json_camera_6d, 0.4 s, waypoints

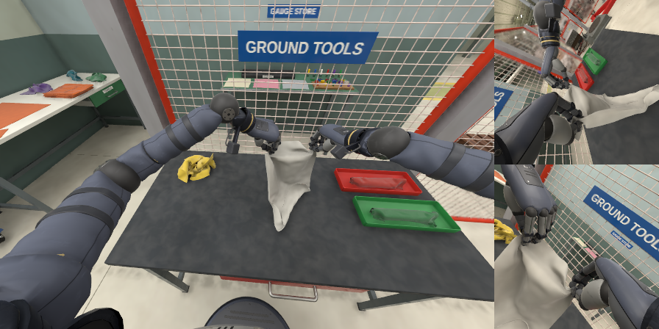R 236 -55 572, -13 41 90, -33 -88 35, 0, tips 15 46 121, 23 55 125, 5 55 125, -13 50 122, -28 52 109. L 70 -53 570, 11 40 91, -99 5 10, 0, tips 15 -49 120, 25 -57 126, 5 -56 127, -12 -49 122, -28 -51 109. Base. Head 5 45. Camera 1480, 0 -71 -71
{"right": {"position": [0.236, -0.055, 0.572], "rotation": [-0.937, 0.249, -0.247, -0.326, -0.878, 0.351], "gripper": 0.000, "thumb": [0.015, 0.046, 0.121], "index": [0.023, 0.055, 0.125], "middle": [0.005, 0.055, 0.125], "ring": [-0.013, 0.050, 0.122], "little": [-0.028, 0.052, 0.109]}, "left": {"position": [0.070, -0.053, 0.570], "rotation": [0.003, 0.914, -0.406, -0.993, 0.049, 0.103], "gripper": 0.000, "thumb": [0.015, -0.049, 0.120], "index": [0.025, -0.057, 0.126], "middle": [0.005, -0.056, 0.127], "ring": [-0.012, -0.049, 0.122], "little": [-0.028, -0.051, 0.109]}, "base": [0.000, 0.000, 0.000], "head": [0.086, 0.786]}

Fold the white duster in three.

{"right": {"position": [0.240, -0.067, 0.558], "rotation": [-0.949, 0.225, -0.220, -0.289, -0.900, 0.326], "gripper": 0.000, "thumb": [0.019, 0.071, 0.107], "index": [0.020, 0.037, 0.117], "middle": [0.005, 0.046, 0.121], "ring": [-0.013, 0.050, 0.122], "little": [-0.028, 0.051, 0.109]}, "left": {"position": [0.074, -0.074, 0.566], "rotation": [-0.050, 0.930, -0.364, -0.989, 0.004, 0.145], "gripper": 0.000, "thumb": [0.019, -0.069, 0.109], "index": [0.020, -0.036, 0.117], "middle": [0.005, -0.044, 0.120], "ring": [-0.012, -0.048, 0.122], "little": [-0.028, -0.050, 0.109]}, "base": [0.000, 0.000, 0.000], "head": [0.086, 0.786]}
